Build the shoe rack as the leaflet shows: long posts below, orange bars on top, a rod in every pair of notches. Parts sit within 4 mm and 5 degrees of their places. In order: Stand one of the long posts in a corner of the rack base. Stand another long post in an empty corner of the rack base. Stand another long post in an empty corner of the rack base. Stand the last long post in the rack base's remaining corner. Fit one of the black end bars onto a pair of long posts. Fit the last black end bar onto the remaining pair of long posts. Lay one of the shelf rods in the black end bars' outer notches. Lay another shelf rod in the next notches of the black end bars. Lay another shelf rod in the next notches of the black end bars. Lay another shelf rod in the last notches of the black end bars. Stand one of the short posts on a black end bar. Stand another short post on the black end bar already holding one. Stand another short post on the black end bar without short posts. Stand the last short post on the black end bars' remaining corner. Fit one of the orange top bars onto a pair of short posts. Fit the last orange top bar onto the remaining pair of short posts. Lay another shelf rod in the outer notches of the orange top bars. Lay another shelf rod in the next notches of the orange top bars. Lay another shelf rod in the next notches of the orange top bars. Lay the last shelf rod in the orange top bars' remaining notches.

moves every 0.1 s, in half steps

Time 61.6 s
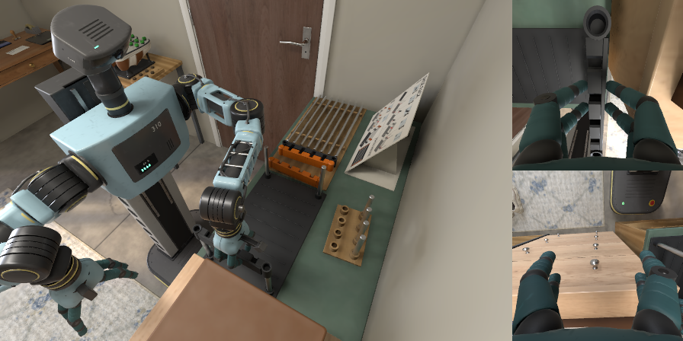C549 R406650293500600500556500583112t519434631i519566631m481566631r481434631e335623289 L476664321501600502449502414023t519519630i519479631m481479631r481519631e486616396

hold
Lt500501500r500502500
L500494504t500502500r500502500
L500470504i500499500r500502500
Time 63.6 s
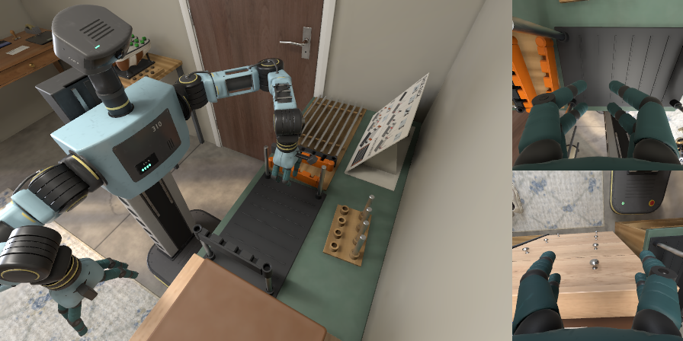C549 R406650293500600500556500583112t519434631i519566631m481566631r481434631e335623289 L514668388501600500449500414029t519523630i519478631m481477631r481522631e505620461

L570534625
L570534625
L570532623
L570532623
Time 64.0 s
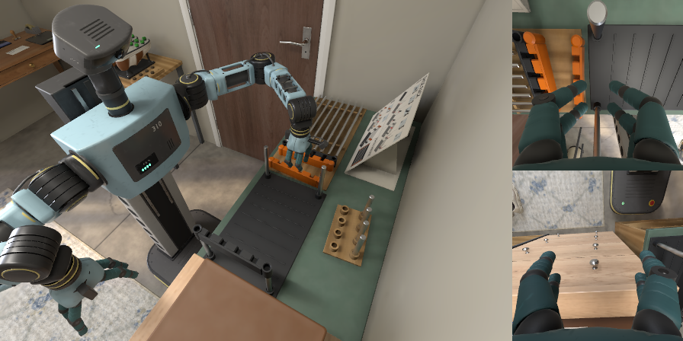C549 R406650293500600500556500583112t519434631i519566631m481566631r481434631e335623289 L525673406500600500449500414029t519523630i519478631m481477631r481522631e498622478

L568532623
L568534625
L568534623500500500500
L570532623
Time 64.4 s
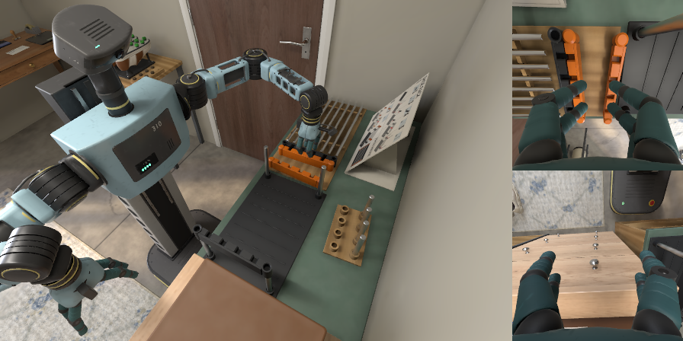C549 R406650293500600500556500583112t519434631i519566631m481566631r481434631e335623289 L538679429500600500449499414029t519523630i519478631m481477631r481522631e491623488

L567532619
L558526606
L547522585
L528512552
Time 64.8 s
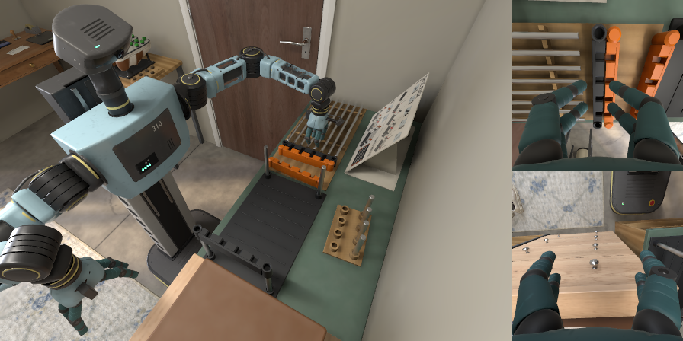C549 R406649293500600500556500583112t519434631i519566631m481566631r481434631e335623289 L548684446499600499449499414029t519523630i519478631m481477631r481522631e487623492

L514506525
hold
hold
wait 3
L496498498
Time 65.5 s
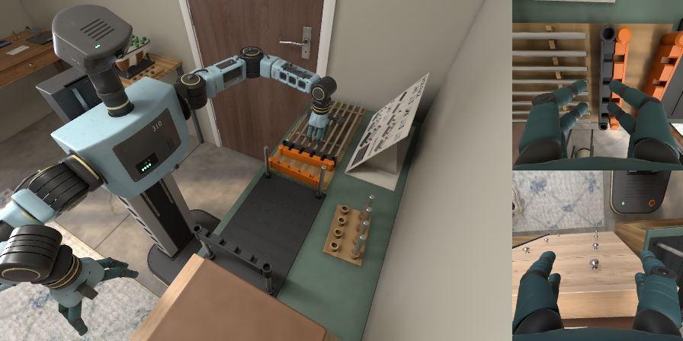C549 R406650293500600500556500583112t519434631i519566631m481566631r481434631e335623289 L549685448500600500449500414029t519523630i519478631m481477631r481522631e487623493

hold
L496498498
hold
hold
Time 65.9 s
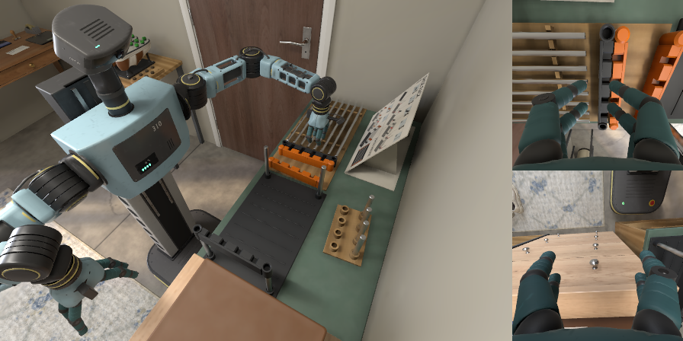C549 R406650293500600500556500583112t519434631i519566631m481566631r481434631e335623289 L549685447500600500449500414029t519523630i519478631m481477631r481522631e487623493

L496518496
L496538494
L493554492
L493558492
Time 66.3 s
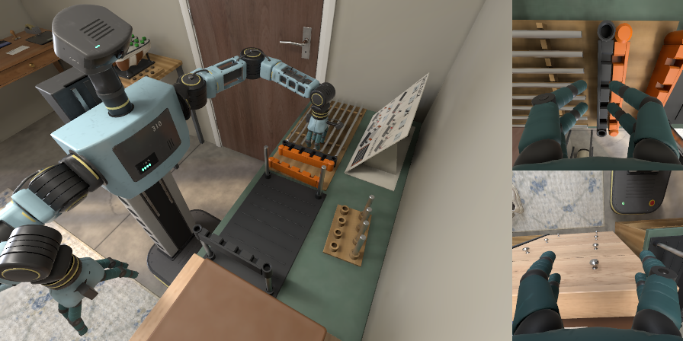C549 R406650293500600500556500583112t519434631i519566631m481566631r481434631e335623289 L548689447500600500449500414029t519523630i519478631m481477631r481522631e488624492

L496552494
L496544496
L498528500
L500516504
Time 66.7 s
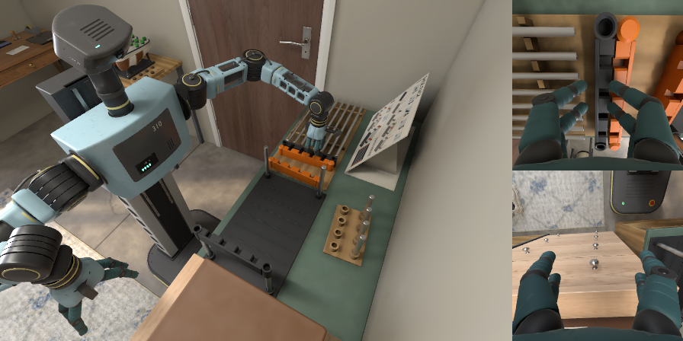C549 R406650293500600500556500583112t519434631i519566631m481566631r481434631e335623289 L548698446500600500449500414029t519523630i519478631m481477631r481522630e488626491

L507506513
L512504525t500498500i500505499m500505499r500496499
L512500523t500494499i500512497m500511497r500489498
L507496515t500490497i500518494m500517494r500483495
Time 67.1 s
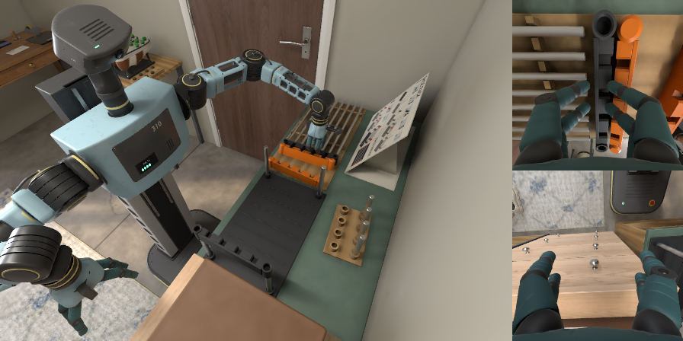C549 R406650293500600500556500583112t519434631i519566631m481566631r481434631e335623289 L549698449500600500449500414019t519519630i519484629m481484629r481517629e488626491

L498494498t500496499i500507498m500507498r500493498
L491496489t500505502i500490503m500491503r500509503
L491510487t500508503r500513504
L493522492i500489503
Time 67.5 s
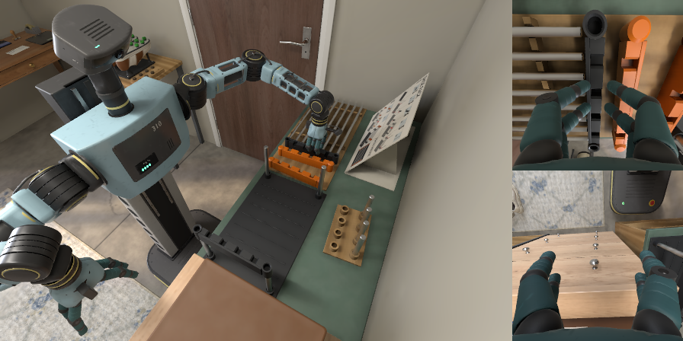C549 R406650293500600500556500583112t519434631i519566631m481566631r481434631e335623289 L549698447500600500449500414024t519521631i519481631m481481630r481520631e488626491

L498522498
Li500496501m500496501
Li500496501m500496502
Li500495501m500495502
hold
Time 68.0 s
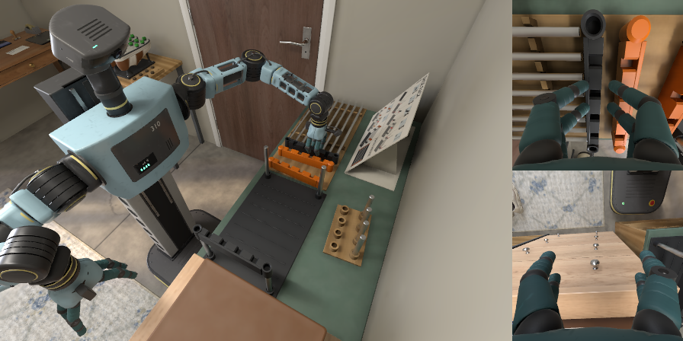C549 R405650293500600500556500583112t519434631i519566631m481566631r481434631e335623289 L549699447501600501449501414027t519523631i519480630m481480629r481522631e489626491

Li500494502m500494503
L498504502m500494503
L498480502i500494502m500493504
L498458502i500494502
L498436502
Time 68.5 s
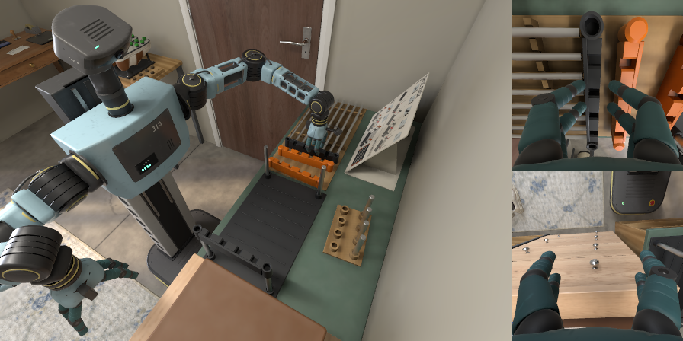C549 R406650293500600500556500583112t519434631i519566631m481566631r481434631e335623289 L549696447500600500449500414031t519523631i519475632m481474632r481522631e488626491

L496438502i500501500m500502499
L496458502i500503499m500504498
hold
hold
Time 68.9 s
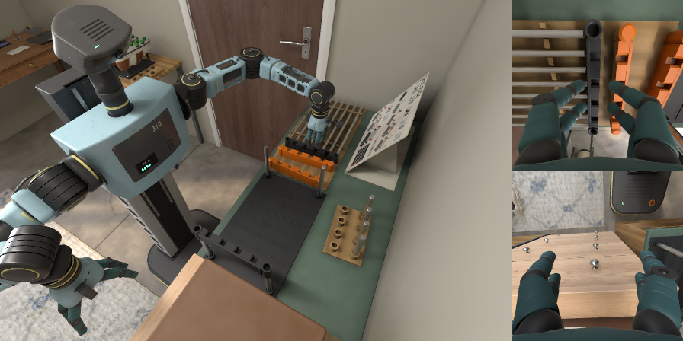C549 R406649293500600500556500583112t519434631i519566631m481566631r481434631e335623289 L548688447500600500449500414030t519523631i519476632m481476631r481522631e487624493

hold
Li500501500
L498502500
L502520504
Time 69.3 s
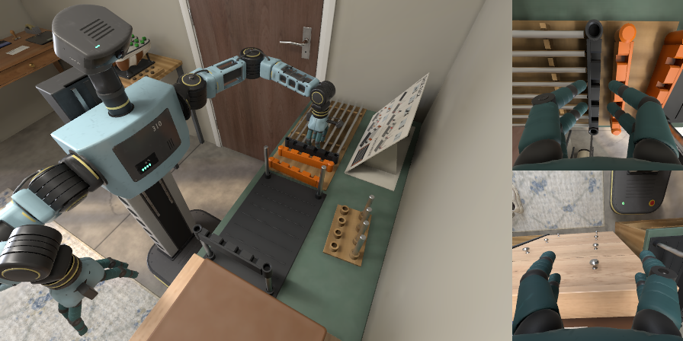C549 R406649293500600500556500583112t519434631i519566631m481566631r481434631e335623289 L548689447500600500449500414029t519523631i519477631m481477631r481522631e487624492

L509538507500502500500
L509548507
L504548506
L500544504
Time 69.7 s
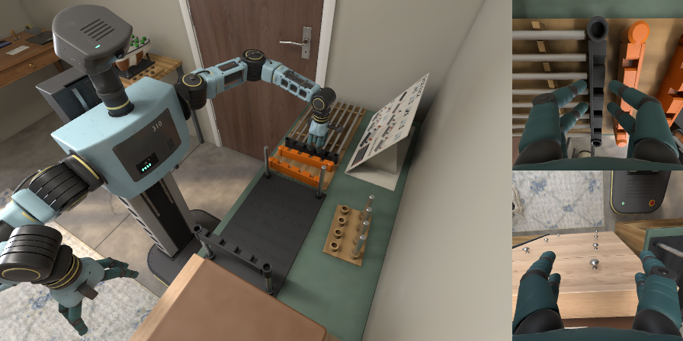C549 R406650293500600500556500583112t519434631i519566631m481566631r481434631e335623289 L550696448499600500448500415029t519523631i519477631m481477631r481522631e488626491

L498540502
L498528500
hold
L498504500
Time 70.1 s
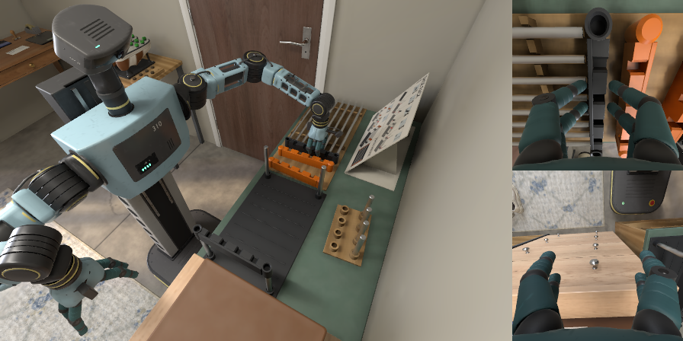C549 R406650293500600500556500583112t519434631i519566631m481566631r481434631e335623289 L550701449500600500448500415029t519523631i519477631m481477631r481522631e489627490

hold
hold
Lt500495500i500505500m500505500r500495500
hold
Lt500495500i500506500m500505500r500495500
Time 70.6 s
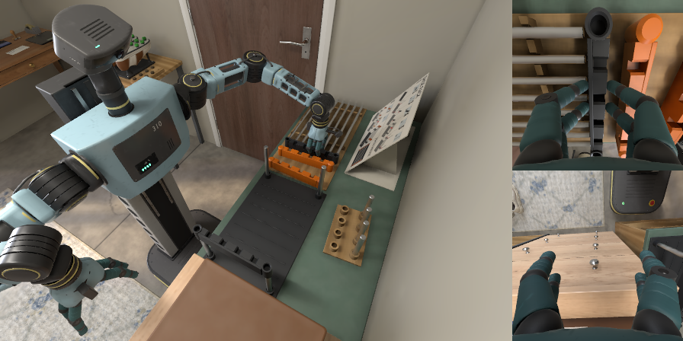C549 R406650293500600500556500583112t519434631i519566631m481566631r481434631e335623289 L550701449500600500448500415022t519519631i519480631m481480631r481519631e489627491

Lt500497500i500506500m500505500r500495500
Lt500494498i500509497m500509497r500491497
Lt500482492i500527487m500527487r500473487
Lt500471483i500541472m500541473r500459472
Lt500469481i500544467m500544468r500456467
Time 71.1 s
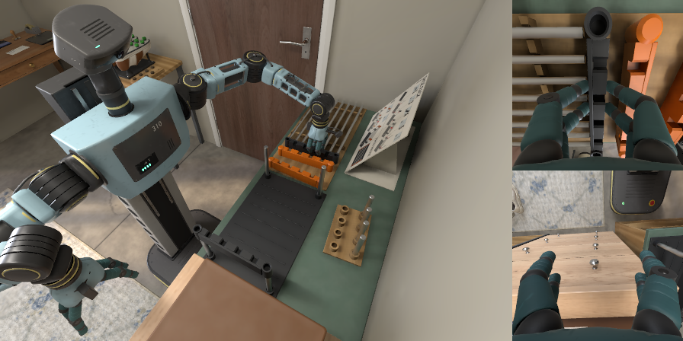C549 R406650293500600500556500583112t519434631i519566631m481566631r481434631e335623289 L550701449500600500448500415017t519516630i519483631m481483631r481516630e489627491

Lt500470482r500457468
Lt500471483r500458469
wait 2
L498476500
L498450500
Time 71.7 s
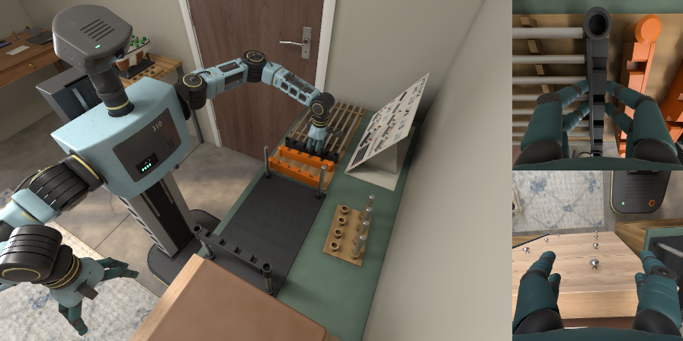C549 R406650293500600500556500583112t519434631i519566631m481566631r481434631e335623289 L550699448500600500448500415017t519516630i519483631m481483631r481516630e489627491

L496418494
L489400485
L479392464
L469396442
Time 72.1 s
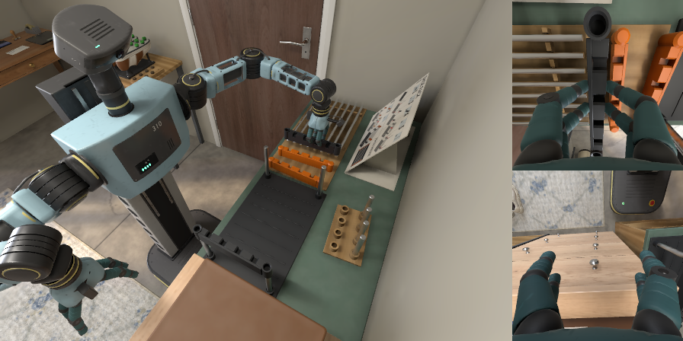C549 R406649293500600500556500583112t519434631i519566631m481566631r481434631e335623289 L548684445500600500448500415017t519516630i519483631m481483631r481516630e488624492

L462402423
L455408413
L453412407500498500500
L451416406
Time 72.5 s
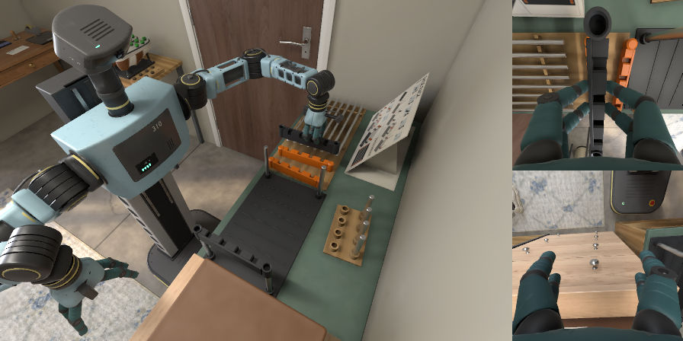C549 R406650293500600500556500583112t519434631i519566631m481566631r481434631e335623289 L541668431501600500448500414017t519516630i519483631m481483631r481516630e490623489

L451416406e538486453
L453420409e538484447
L458430421e532482447
L467444438500500502500
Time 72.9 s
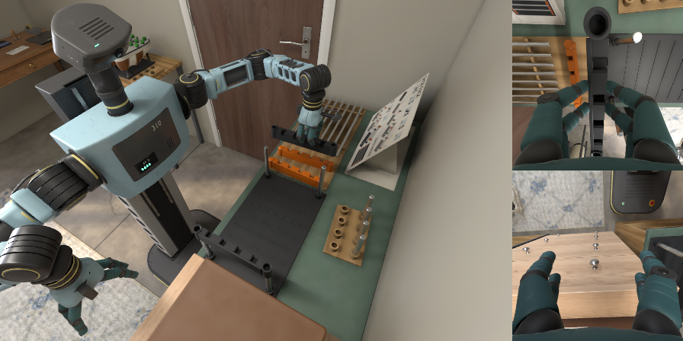C549 R406650293500600500555500583112t519434631i519566631m481566631r481434631e335623289 L535657417501600500449500414017t519516630i519483631m481483631r481516630e496621481

L479464462
hold
hold
hold
hold
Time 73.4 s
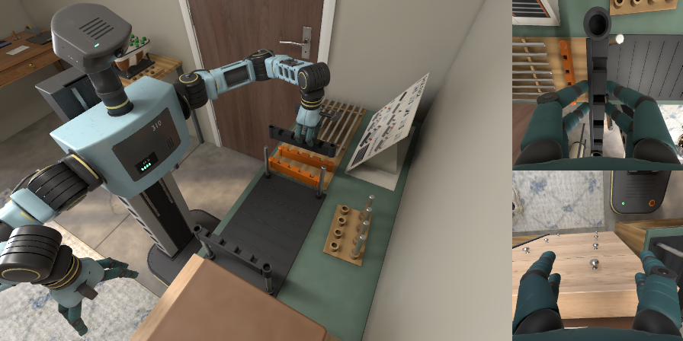C549 R406650293500600500555500583112t519434631i519566631m481566631r481434631e335623289 L532653412500600500449500414017t519516630i519483631m481483631r481516630e498620477

hold
L483504483t500472484i500544466
L467510468500498500500
L461518459
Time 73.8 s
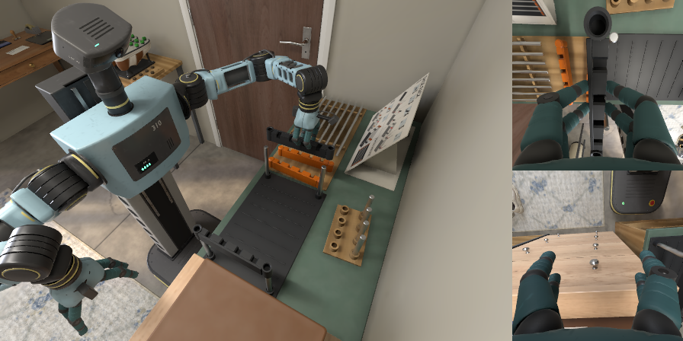C549 R406650293500600500556500583112t519434631i519566631m481566631r481434631e335623289 L530654409500600500449500414017t519516630i519483631m481483631r481516630e499620477

L465524463502500500500
L476530476
L487534489
L494540498
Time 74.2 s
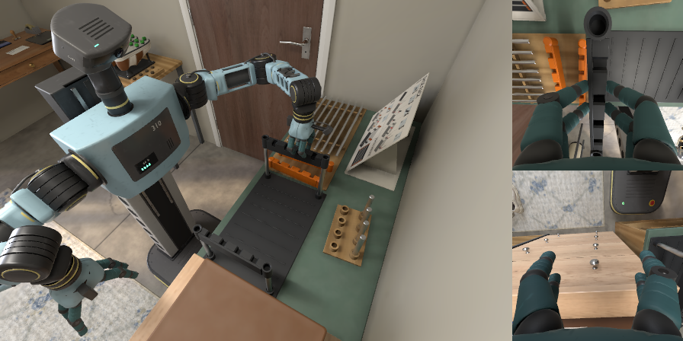C549 R406650293500600500556500583112t519434631i519566631m481566631r481434631e335623289 L526659405500600501449501414017t519516630i519483631m481483631r481516630e500621474

L498542502
L498532502
hold
hold
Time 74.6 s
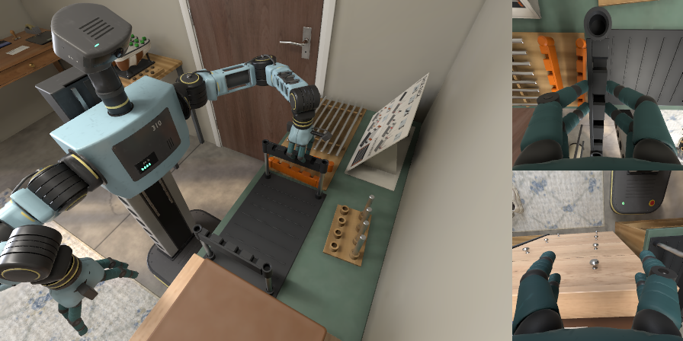C549 R406650293500600500556500583112t519434631i519566631m481566631r481434631e335623289 L526664405500600501449501414017t519516630i519483631m481483631r481516630e499623475

hold
Lt500478489i500536477m500536478r500466479
Lt500492497i500514495m500514495r500487495
Lt500501500i500499500m500499500r500501500
Lt500503500i500497500m500497500r500503500
Lt500503500i500497500m500497500r500503500
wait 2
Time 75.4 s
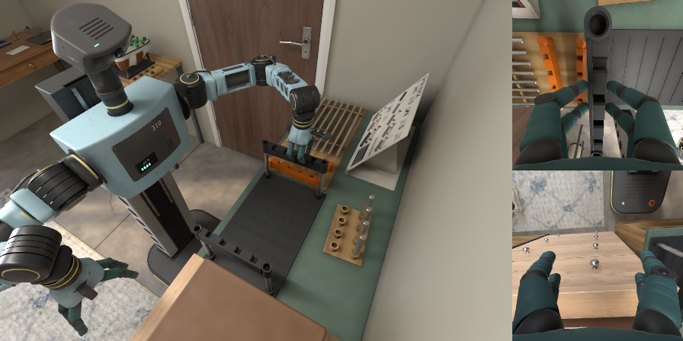C549 R406650293500600500556500583112t519434631i519566631m481566631r481434631e335623289 L526664405500600501449501414025t519520630i519479631m481479631r481520631e499623475

Li500498500m500499500r500502500
L498494502t500501501m500499500
L498472502t500502501r500502500
L498448506500502500500m500499500
L498436526500514498500
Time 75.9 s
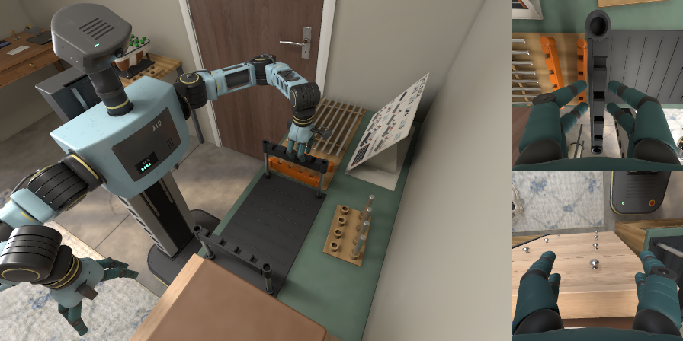C549 R406650293500600500556500583112t519434631i519566631m481566631r481434631e335623289 L526660405500600501449501414028t519522631i519477631m481478631r481522631e500622475

L498442548502526496500t500501500
L497470568502538494500
L498500580503544492500
L499522584503548492500
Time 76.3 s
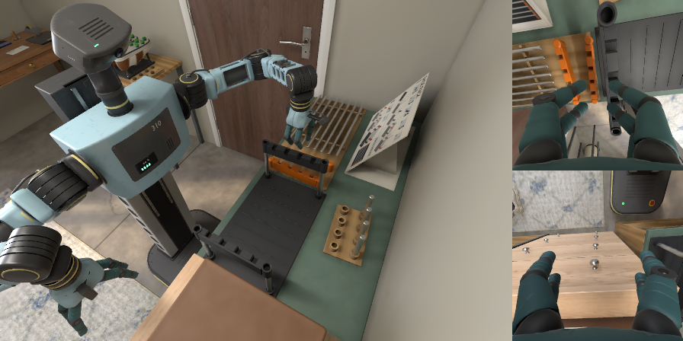C549 R406650293500600500555500583112t519434631i519566631m481566631r481434631e335623289 L526654413503600501437503423029t519522631i519477631m481478631r481522631e496620482

L497532585503548492500
L497534585501548492500
L497534585501548492500
L497534585503548492500
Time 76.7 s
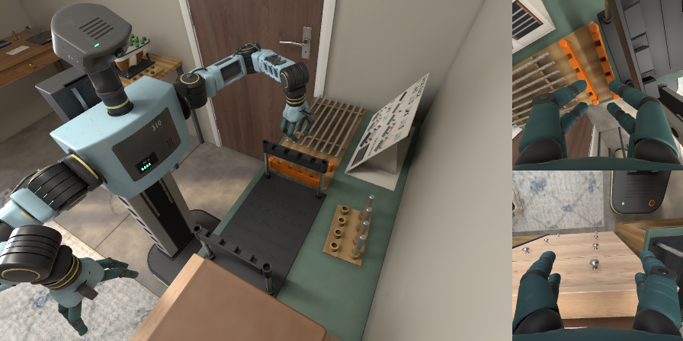C549 R406650293500600500556500583112t519434631i519566631m481566631r481434631e335623289 L526660429509600500416508446029t519523631i519477631m481478631r481522631e485620495

L497534585503548492500e426496560
L499534584503548492500e426496554
L499534584503548492500e423498548
L497532585503548492500
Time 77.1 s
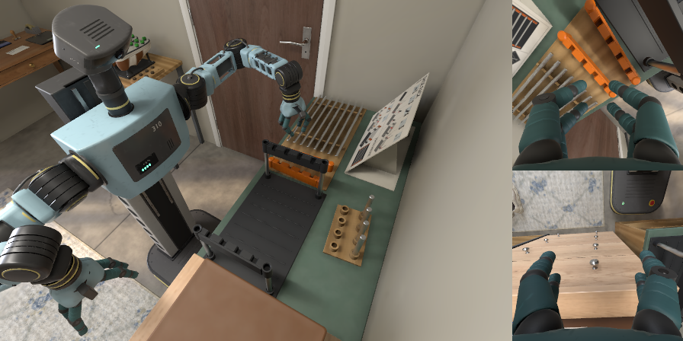C549 R406650293500600500556500583112t519434631i519566631m481566631r481434631e335623289 L526666443514599499405513472029t519523631i519477631m481478631r481522631e472619504

L497534587501548492500
L497534585501548492500
L497534585501548492500
L497534585503548492500
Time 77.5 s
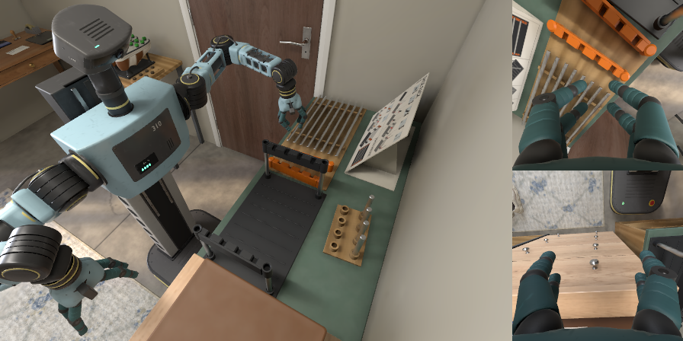C549 R406650293500600500556500583112t519434631i519566631m481566631r481434631e335623289 L526672457518598495402518499029t519523631i519477631m481478631r481522631e459617510

L497534587503548492500
L497536587503548492500e437500513
L497536585503548492500e441502511
L499546584503548490500e448508508
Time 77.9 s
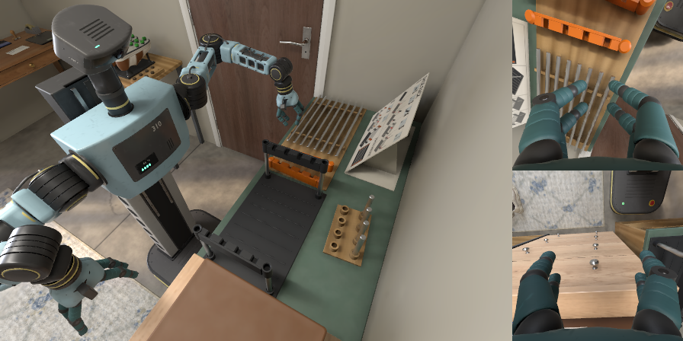C549 R406650293500600500556500583112t519434631i519566631m481566631r481434631e335623289 L525678471520597491406522526029t519523631i519477631m481477631r481522631e448617513

L498558580503546492500
L499576564502536494500
L498582546502526496500
L498562524
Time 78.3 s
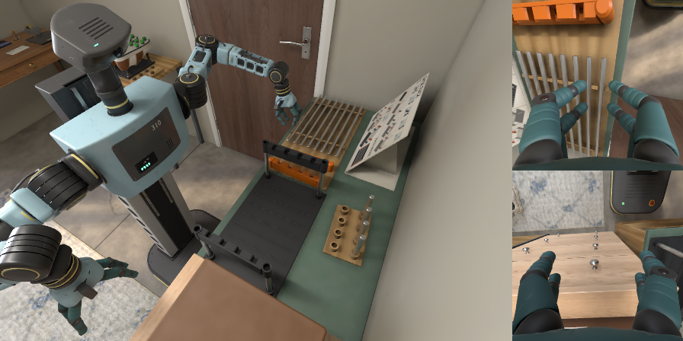C549 R406649293500600500555500583112t519434631i519566631m481566631r481434631e335623289 L525689482522597487415525547029t519523631i519477631m481477631r481522631e443618513

L497532510502506498500
hold
hold
L498500500
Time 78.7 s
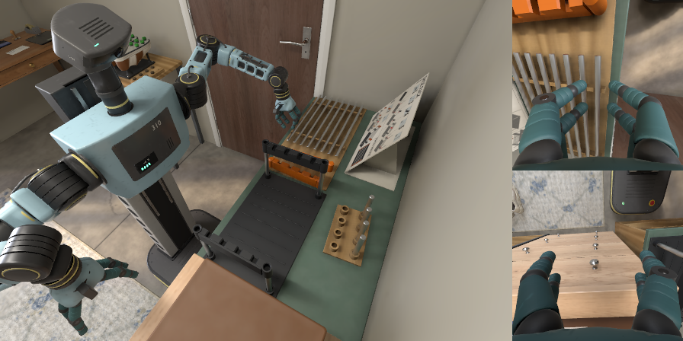C549 R406650293500600500556500583112t519434631i519566631m481566631r481434631e335623289 L525693483522597487417526549029t519523631i519477631m481477631r481522631e444618513

hold
L502502504t500499500i500503499m500502500r500499500
L505506508t500494498i500510497m500510497r500491498
L509510509t500499500i500503500m500503500r500498500
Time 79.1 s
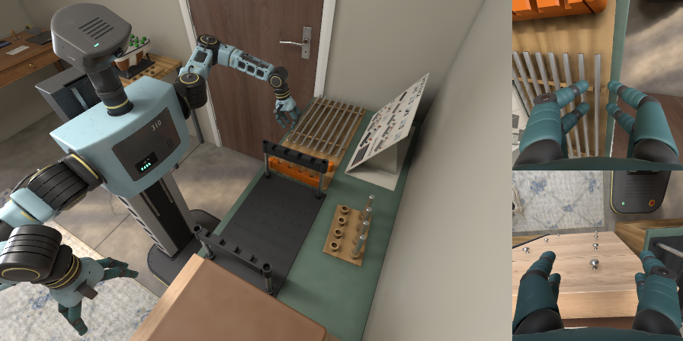C549 R406650293500600500556500583112t519434631i519566631m481566631r481434631e335623289 L526694484522597487417526549021t519520630i519482630m481482630r481519630e444618513

L511516511t500494498i500510497m500510497r500490497
L513520511t500499501i500499501m500499501r500500501
L513526509t500496499i500506498m500506498r500494498
L510532503t500501502i500496502m500497502r500503502
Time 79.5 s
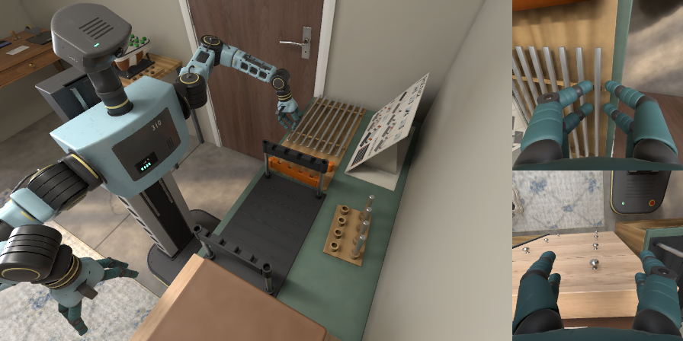C549 R406649293500600500556500583112t519434631i519566631m481566631r481434631e335623289 L528698486522597487417526549015t519517630i519486629m481486629r481514629e446618513

L510536499t500501501
L508538497
L508540495e524512496
L506532496
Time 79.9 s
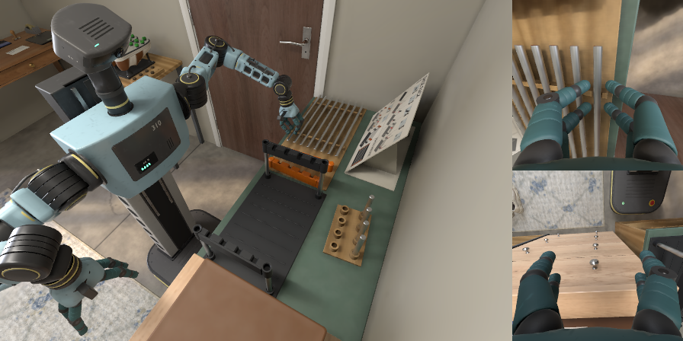C549 R406650293500600500556500583112t519434631i519566631m481566631r481434631e335623289 L529704485522597487417526549020t519518631i519482631m481483631r481517631e450619512

L504520498m500499500
hold
hold
hold
Lt500495500i500505500m500505500r500495500
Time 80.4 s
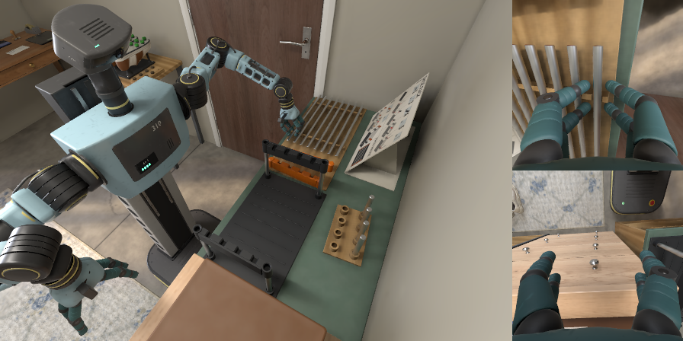C549 R406649293500600500556500583112t519434631i519566631m481566631r481434631e335623289 L530706485522597487417526549020t519518631i519482631m481482631r481518631e452620512

hold
Lt500495500i500506500m500505500r500495500
Lt500495500i500506500m500505500r500495500
Lt500495500i500506500m500506500r500495500
Lt500497499i500504498m500504498r500496498
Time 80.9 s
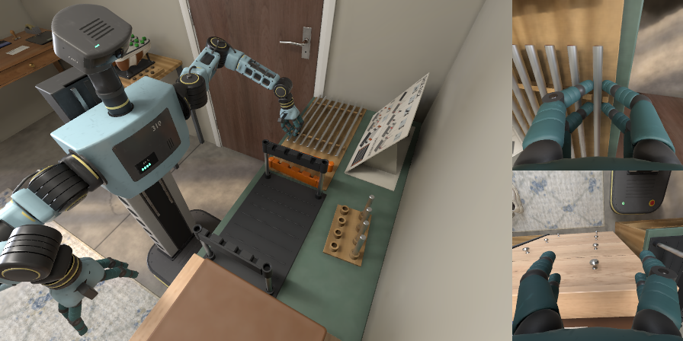C549 R406650293500600500556500583112t519434631i519566631m481566631r481434631e335623289 L530706485522597487417526549008t519512632i519487632m481487632r481512632e452620512

Lt500492496i500513494m500513494r500488494
Lt500487493i500521489m500520489r500480490
Lt500486493i500523488m500522488r500478489
hold
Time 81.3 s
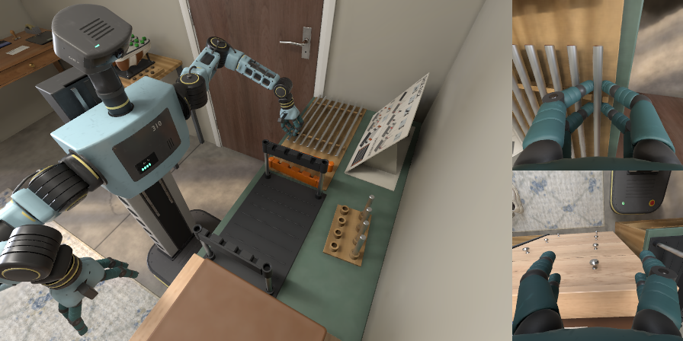C549 R406650293500600500556500583112t519434631i519566631m481566631r481434631e335623289 L530706485522597487417526549006t519511631i519489631m481489631r481511631e452620512

hold
L498472498m500521489
L498442498
L498404494
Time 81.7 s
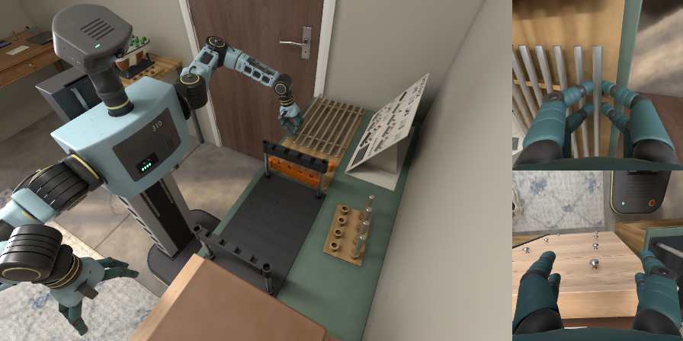C549 R406649293500600500556500583112t519434631i519566631m481566631r481434631e335623289 L530701485522597487417526549005t519510630i519489631m481489631r481511631e450620512

L497378488e468492504
L494364474e476494502
L493362458e486494501
L489372441e500496500
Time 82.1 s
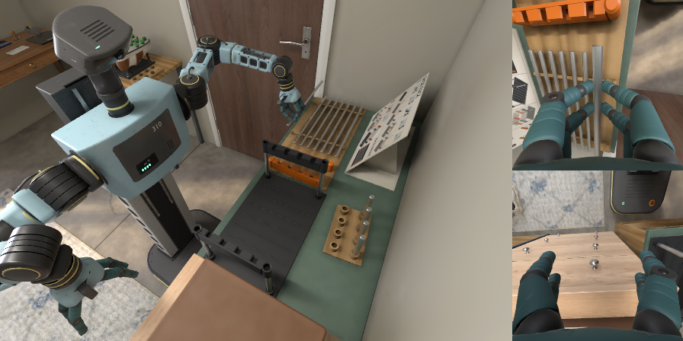C549 R406650293500600500556500583112t519434631i519566631m481566631r481434631e335624289 L530682481522597487417526549005t519510630i519489631m481489631r481511631e446618513

L486382423
L482398403
L479414387
L478434375
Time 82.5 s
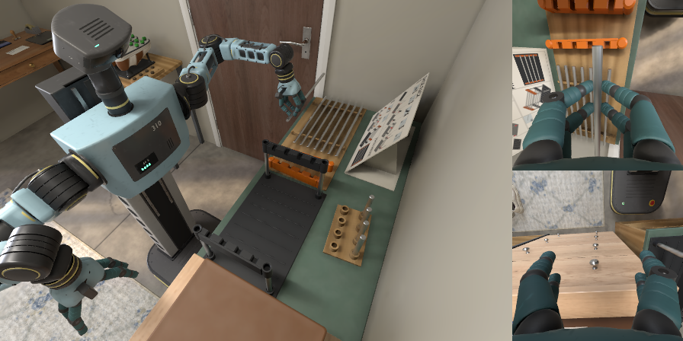C549 R406650293500600500556500583112t519434631i519566631m481566631r481434631e335623289 L527662464522597487417526549005t519510630i519489631m481489631r481511631e449617513

L478450365
L477466361
L475476358
L475484358
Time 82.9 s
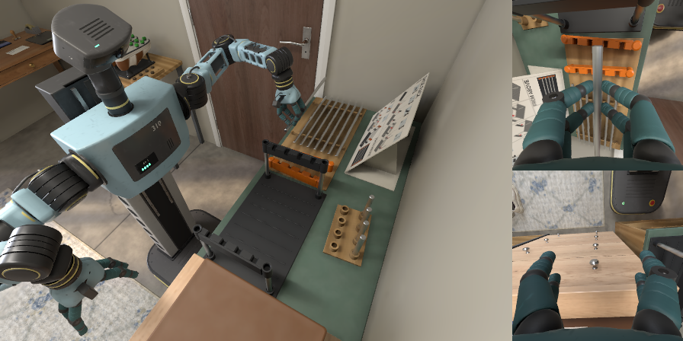C549 R406650293500600500556500583112t519434631i519566631m481566631r481434631e335623289 L524657444522597488417526549005t519510630i519489631m481489631r481511631e463617509

L473488356
L473488358498500500500
L471488356
L469488358
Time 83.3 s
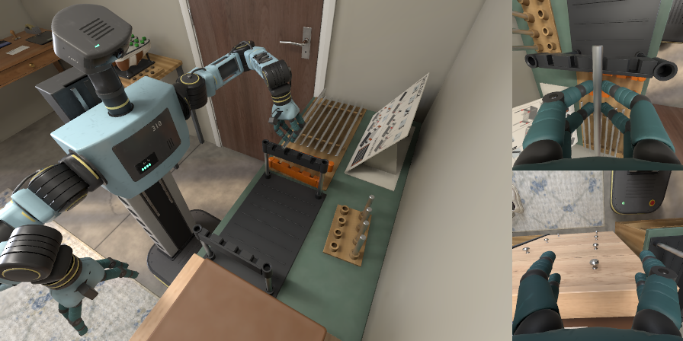C549 R406650293500600500556500583112t519434631i519566631m481566631r481434631e335623289 L519655417522597487416525549005t519510630i519489631m481489631r481511631e482619497

Re500500498 L467490358e602510388
L465490360e589504379
L465488360e578498368
L463488360e566496363
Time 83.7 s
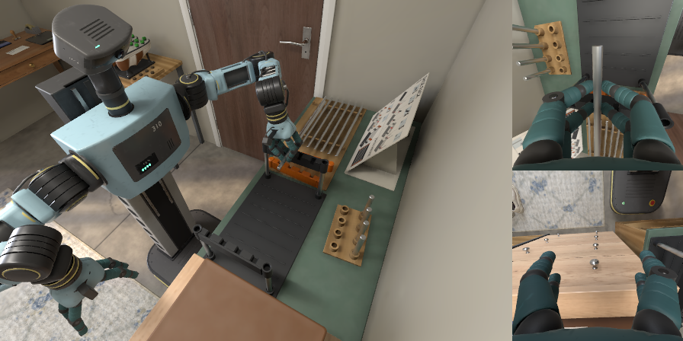C549 R406650293500600500556500583112t519434631i519566631m481566631r481434631e335623289 L514653394522597487416525549005t519510630i519489631m481489631r481511631e498621477

L461488361
L461488363
L459488363
L459488363
